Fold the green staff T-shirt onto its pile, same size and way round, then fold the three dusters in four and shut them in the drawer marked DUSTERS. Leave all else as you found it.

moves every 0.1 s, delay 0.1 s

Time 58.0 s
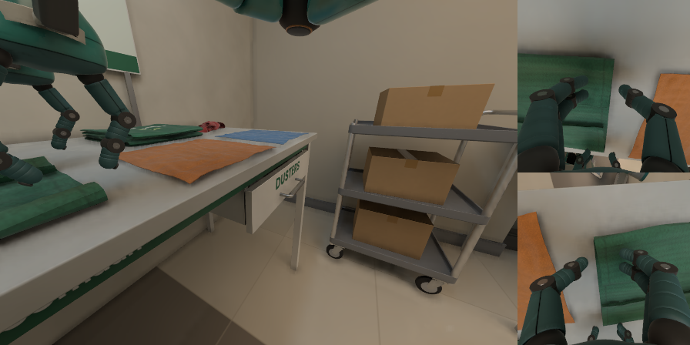C520 R450513293495600493449491414045t500468645i512530647m488530647e517459335 L407513318495600492551510586044t500531646i512470647m488470647e393452250 E466520

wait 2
R500503500 L500503500
R500506500 L500506500
R500509500 L500509500
R500511500 L500511500
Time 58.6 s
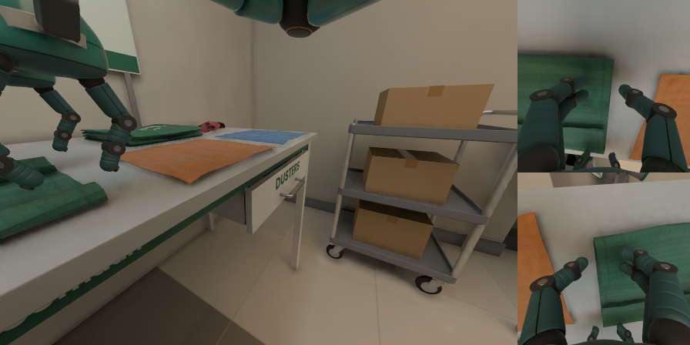C520 R450514293495600492449491414045t500468645i512530647m488530647e517460335 L407515318495600492551509586044t500531646i512470647m488470647e392453251 E466520

R500512500 L500513500
R500512500 L500512500
R500510500 L500510500
R500507500 L500507500
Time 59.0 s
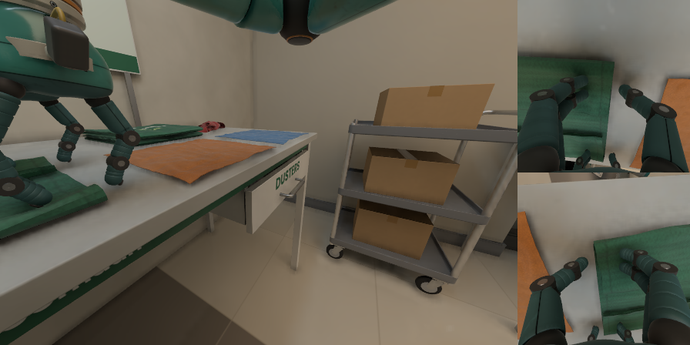C520 R450519293495600492449491414045t500468645i512530647m488530647e517463335 L407520318495600492551510586044t500531646i512470647m488470647e392455251 E466520

L500504500
hold
R500502500
Lt500501500
Rm500499500 Lt500499500i500501500m500501500
R500502499499500500500t500504499i500497499m500497499 Li500502500m500502500
R499502498t500509498i500492498m500493498 L499501499t500497500i500504500m500504500
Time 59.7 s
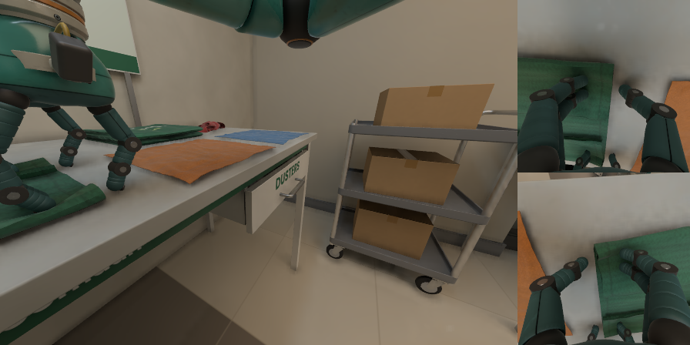C520 R450520293495600493449491414045t500468645i512530647m488530647e517464336 L407521318495600492551509586044t500531646i512470647m488470647e392456251 E466520

R499502498499500500500t500517496i500487497m500487497 L498501498499500501500t500494499i500505499m500505499
R499501498499500500500t500518495i500485497m500486497 L498501498t500487497i500509498m500509498
R499501498t500519493i500484496m500484496 L499501498499500501500t500480494i500515496m500515496
R499500498499500501500t500513496i500487497m500488497 L499501498t500476491i500519494m500519494
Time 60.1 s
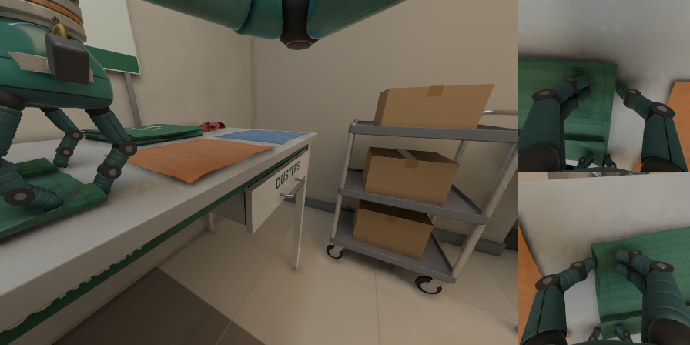C520 R449521292495599491449490414015t500486641i512518644m488517644e517464335 L407521317494599491551511586028t500522644i512477646m488477646e392456251 E466520

R499500498498500501500t500504500i500493499m500493499 L499500498499500500500i500516495m500516495
R499500499t500499503i500498501m500498501 L499500498498500501500t500493498i500509498m500508498
R499500499499500501500t500496503i500501502m500501502 L499500498t500500502i500503501m500502501
R499500498499500501500t500493504i500505503m500505503 L499500498499500501500t500502503i500500502m500500502
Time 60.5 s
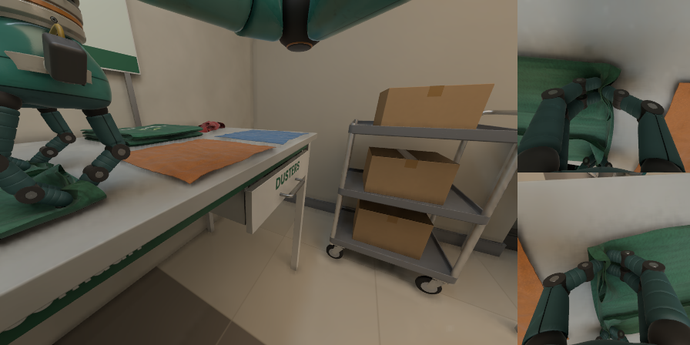C520 R449521291494599489449488415003t500491641i512511643m488511643e517465335 L406521316493599489551513585001t500507639i512489643m488489642e392455251 E466520

R499500498498500501500t500491504i500507503m500507503 L498501498498500501500t500503503i500499502m500499502
R498501498498500501500t500494503i500504502m500504502
R498501498498500501500i500503502m500503502 L499501499498500501500t500502502
R499501498498500501500t500499502i500499501m500499501 L499500498498500501500t500500501m500501501
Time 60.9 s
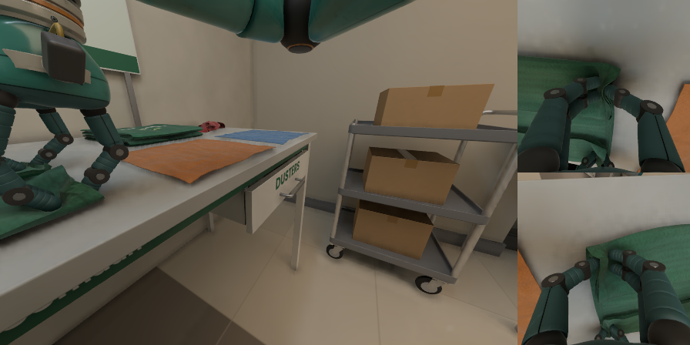C520 R448520290492599487450485415014t500485644i512516646m488516646e517466336 L406521316492599487550515585005t500510643i512488645m488488645e393456251 E466520

R499502498498500501500t500505499i500495499m500495499 L499500498497500501500t500497499i500503499m500503499
R499503498497500502500t500514494i500488495m500488495 L499501498497500502500t500494498i500505499m500505499
R499503498496500502500t500522489i500482492m500482492 L499501499497500502500t500489495i500510497m500509497
R499501499497500502500t500519490i500484493m500484493 L499500499497500502500t500487494i500511496m500510496
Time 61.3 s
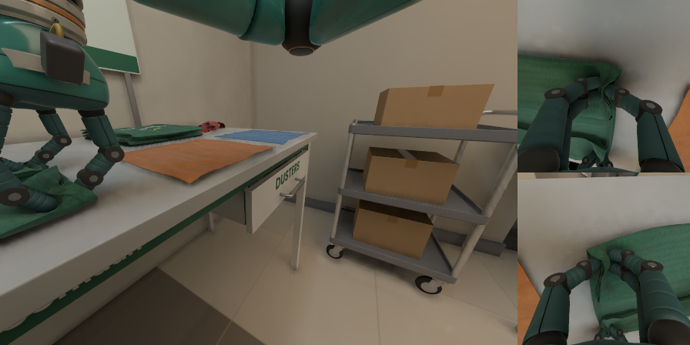C520 R448521289490598483450480416000t500492642i512509644m488510644e519467336 L405521315490598483550520584002t500509643i512490645m488490645e394456253 E466520

R499500499497500502500t500516491i500486494m500486494 L499501498497500502500t500482490i500515494m500514494
Rt500516491i500486494m500486494 L499501498t500481489i500515493m500515493
R499501498t500517491i500486494 L498500498499500501500t500480489
Rm500485494 L498500498i500516493m500515493
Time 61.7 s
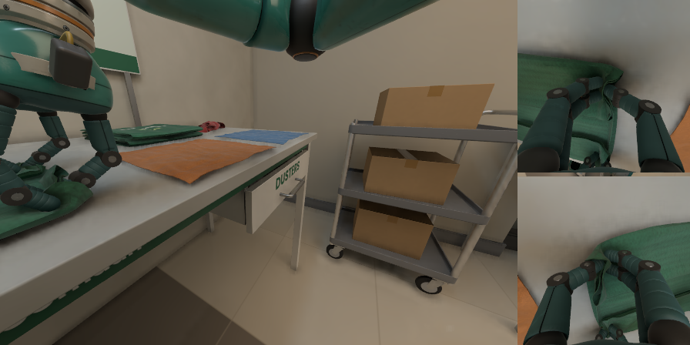C520 R447521289488597480450476416000t500493642i512508644m488508644e520468336 L405521314488597480549524584000t500509643i512491645m488491644e395455254 E466520

R499500498
Ri500485493m500485493
Rt500518490m500485493
hold
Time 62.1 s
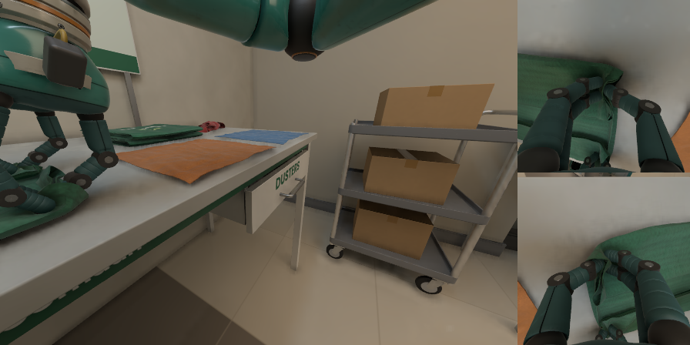C520 R447521288488597480450476416000t500494642i512508644m488508645e519468336 L404521314487597479549524584000t500509643i512491645m488492645e395455254 E466520

Lm500516493
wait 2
R500497500 L500497500
R500493500e500492500 L500493499
R499488499 L499487499
R499484498 L499483498
R498482497m500484493 L499481497
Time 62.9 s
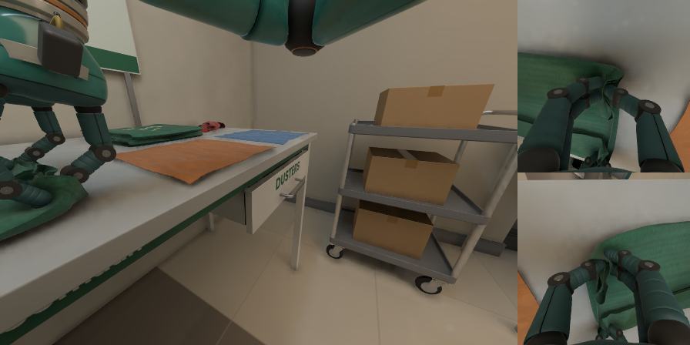C520 R447517288488597480450476416000t500494642i512508644m488508645e519465336 L404517313487597479549524584000t500509643i512491645m488492645e395453253 E466520

R497481496 L498480496
R497481495i500484493 L497480495500500499500
R496481493501500499500 L496481493501500499500
R495481492 L495481492
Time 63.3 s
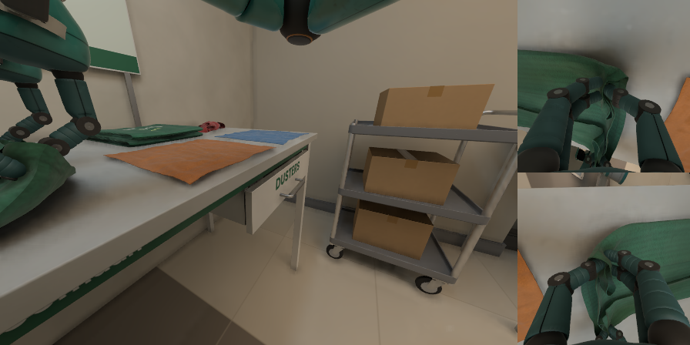C520 R446509286488597480450476416000t500494642i512508644m488508645e516460335 L403509311488597480550524584000t500509643i512491645m488492645e393449250 E466520

R494482490 L494482491501500499500e494487489
R494483490501500499500e489488494 L494483490
R494485490e489485493 L494485490501500499500
R495488491e491489494 L495488492
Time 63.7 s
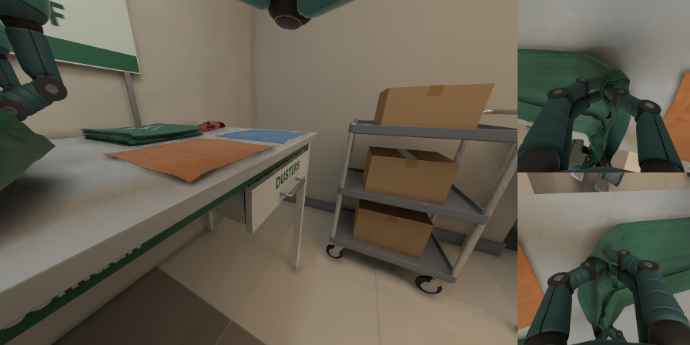C520 R443501282489598482450479416000t500494642i512507645m488508645e511454332 L401501307489598481550522584000t500509643i512491645m488492645e390443245 E466520

R497493494 L496493494
R498496498
L500499499
hold
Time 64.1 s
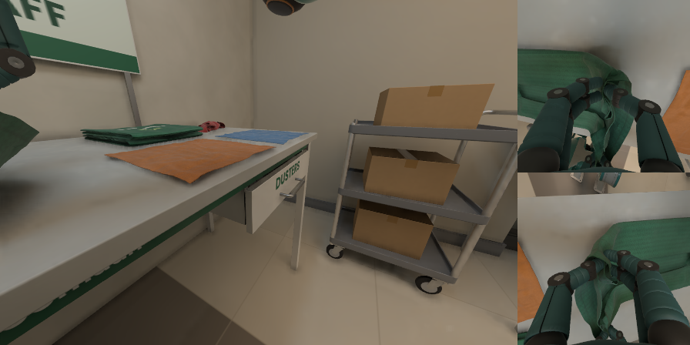C520 R442498280489598482450479416000t500494642i512507645m488508645e510454331 L400498305490598482550521584000t500509643i512491645m488492645e389442243 E466520

hold
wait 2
R500500500501500500500
hold
R499497497501500500500 L499497498501500500500
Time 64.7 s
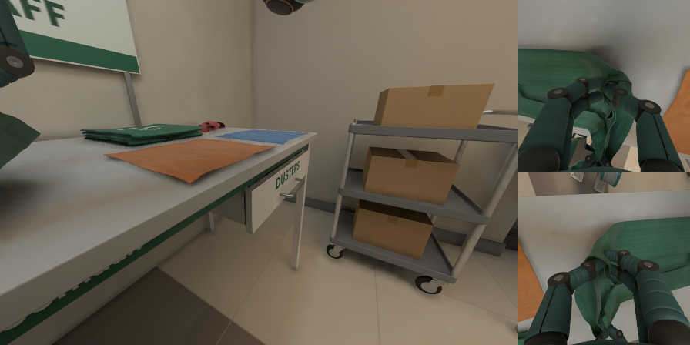C520 R442498280489598482450479416000t500494642i512507645m488508645e510453331 L400498305490598482550521584000t500509643i512491645m488492645e389442243 E466520

R497492494502500500500 L497492495503500500500
R495484489505500500500 L494484490505500501500
R492478485507501500500 L492478484507501501500
R490475481508501501500 L490475481508501500500
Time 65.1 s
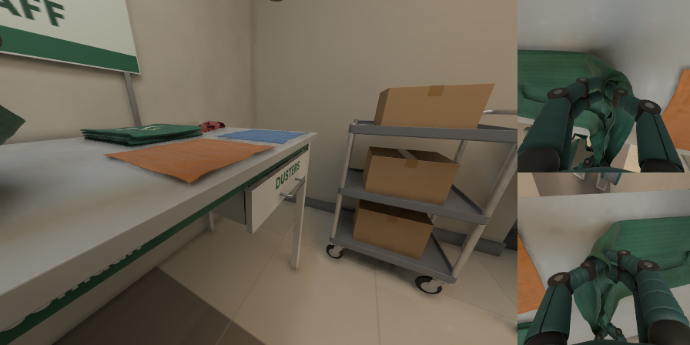C520 R440492276489599489450485415000t500494642i512507645m488508645e505448327 L397492301489599489550516585000t500509643i512491645m488492645e385439236 E466520

R490474481508500501500 L490474481508500500500
R490474481508500500500t500519490 L490474482508500500500
R490474481508501500500 L490473482508501500500
R491477483508501501500m500484492 L491476483507501500500
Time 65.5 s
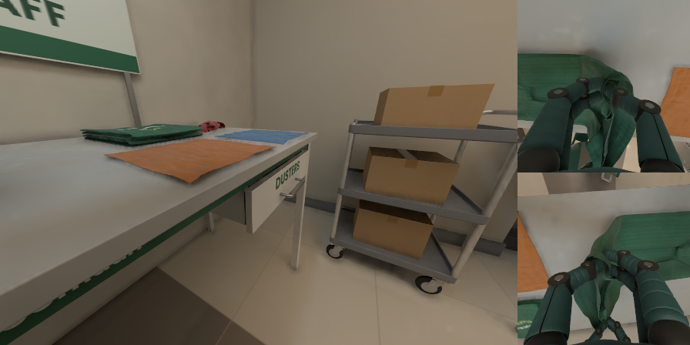C520 R435481268489599501449495414000t500494643i512507645m488508645e496437317 L393481293489599501551505586000t500509643i512491645m488492645e379435222 E466520

R494482488506500501500t500519489i500484492 L493482487505500501500
R496489493503500500500 L496490493503500501500
R498495498501500500500i500483492 L498496498
hold
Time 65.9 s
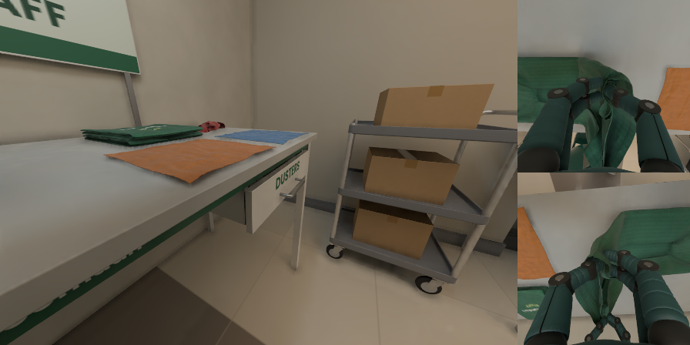C520 R433476265488599507449500414000t500494643i512508645m488508645e493432312 L391476290488599507551500586000t500508643i512491645m488492645e378434216 E466520

L500500500
hold
Rm500483492
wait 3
B499502500
B498505500
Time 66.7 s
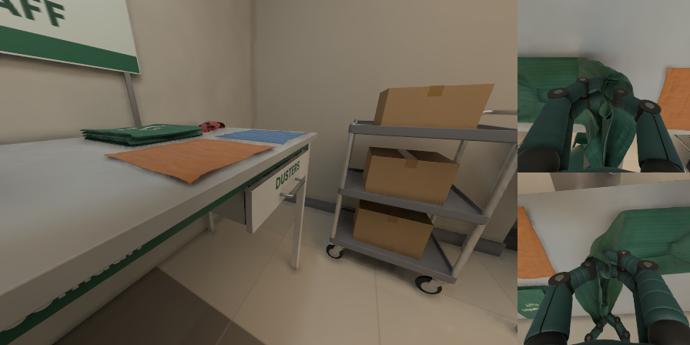C520 R433476264488599507449500414000t500494643i512507645m488508645e493432312 L391476290488599507551501586000t500509643i512491645m488492645e378434216 E466520

R500500499 B496509500
B494512500
B492516500
B491519500
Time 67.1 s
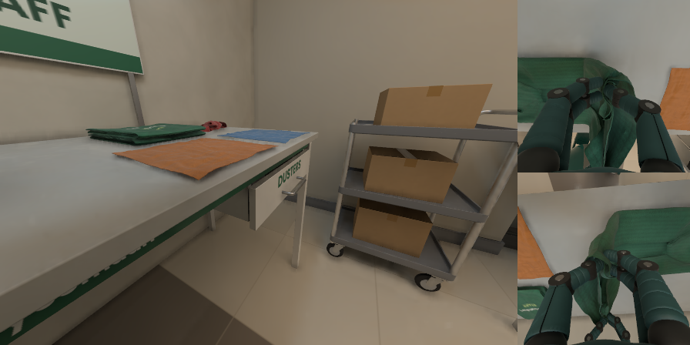C519 R433475263488599507450500413000t500494643i512507645m488508645e492432312 L390475288488599506550501587000t500509643i512491645m488492645e378433214 E466520

B489523500
B487526500
B486529500
B485531500
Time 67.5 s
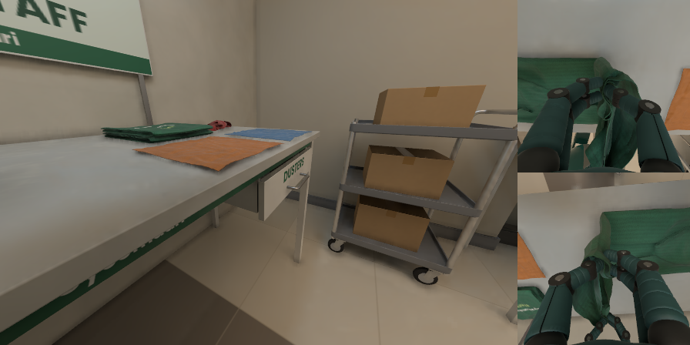C520 R438475261488599507449500414000t500494643i512507645m488508645e498432309 L396475286488599506551501586000t500509643i512491645m488492645e383433213 E466520

B484533500
B483534499
B482536499
B482538500
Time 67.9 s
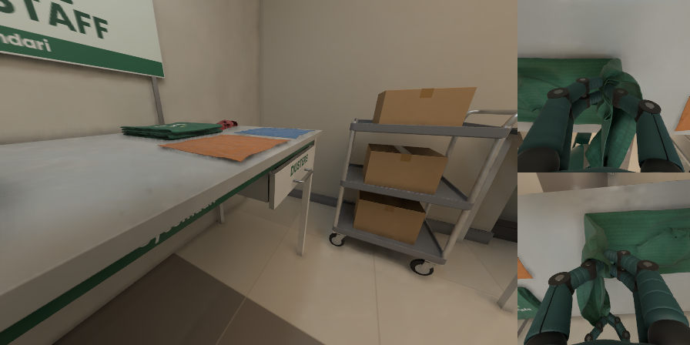C520 R430477261488599507449500414000t500494643i512507645m488508645e489433308 L387477286488599507551501586000t500509643i512491645m488492645e374435213 E466520

B481539500
B481539500
B481538500
B482538500
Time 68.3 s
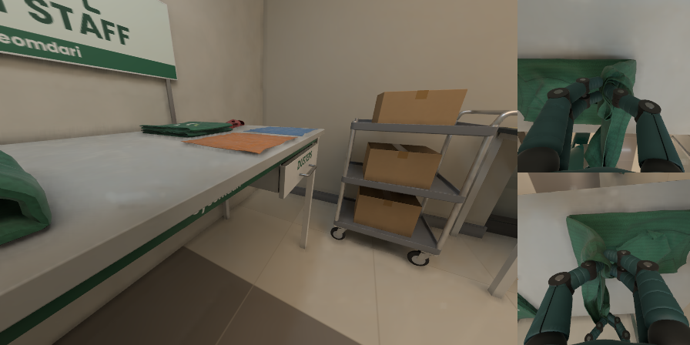C519 R432475258488599507451500413000t500494643i512507645m488508645e492432308 L389475282488599506549501587000t500509643i512491645m488492645e378433210 E466520

B482538500
B482537500
B483535499
B484533499
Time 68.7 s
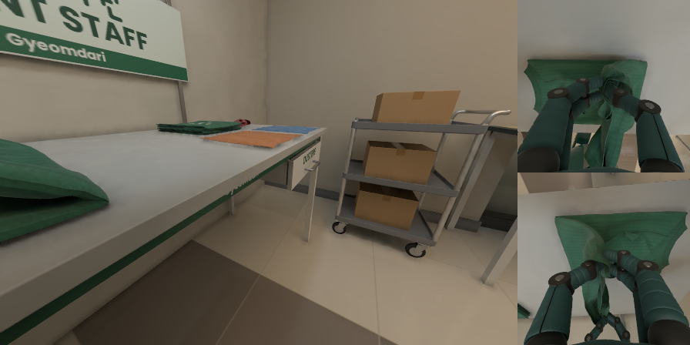C520 R434477262488599507449500414000t500494643i512507645m488508645e494434309 L391477287488599507551501586000t500509643i512491645m488492645e379435213 E466520

B485531500
B486529500
B487526500
B489523500
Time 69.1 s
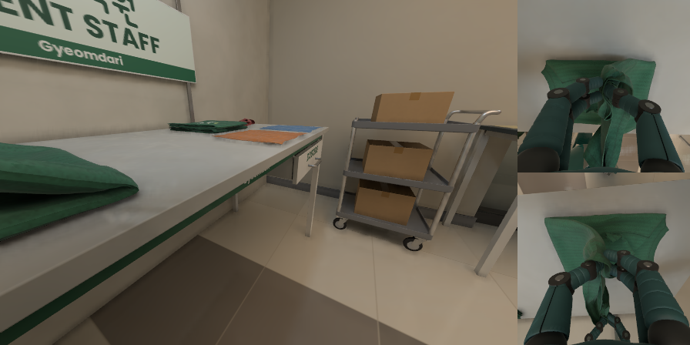C520 R432474262488599507449500414000t500494643i512507645m488508645e492431310 L390474287488599507551501586000t500509643i512491645m488492645e377433214 E466520

B490519500
B492516500
B494513500
B496509500
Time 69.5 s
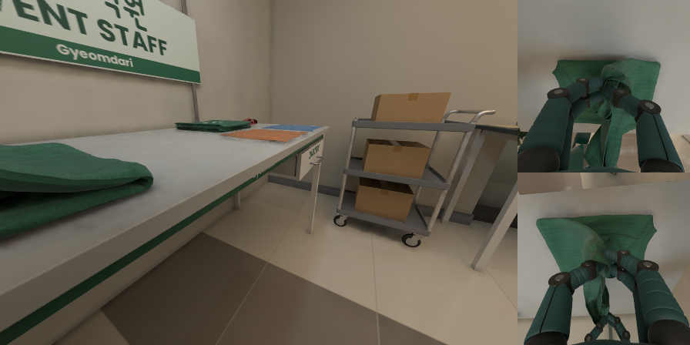C520 R434476263488599507449500414000t500494643i512507645m488508645e494433311 L392476289488599507551500586000t500509643i512491645m488492645e379434215 E466520

B498505500
hold
hold
hold
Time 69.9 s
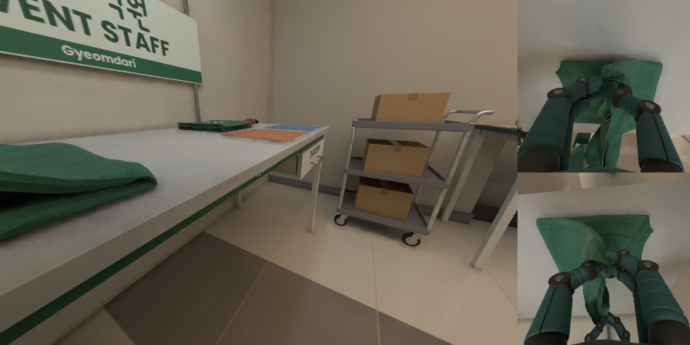C520 R434477259488599507450500413000t500494643i512507645m488508645e493434307 L391477284488599506550501587000t500509643i512491645m488492645e379435209 E466520

hold
hold
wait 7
R498502497 L498502497
R497505493500500499500 L497505493500500499500
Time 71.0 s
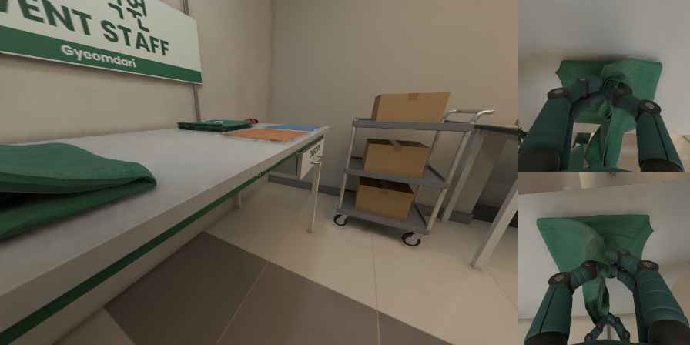C520 R433477258488599507450500413000t500494643i512507645m488508645e492434307 L391477283488599506550501587000t500509643i512491645m488492645e379435209 E466520

R495508489501500498500 L494508489501500498500
R493510487501500497500 L492510487501500497500
R491513484501500497500 L491513484501500496500
R490516482501500496500 L490516482501500496500
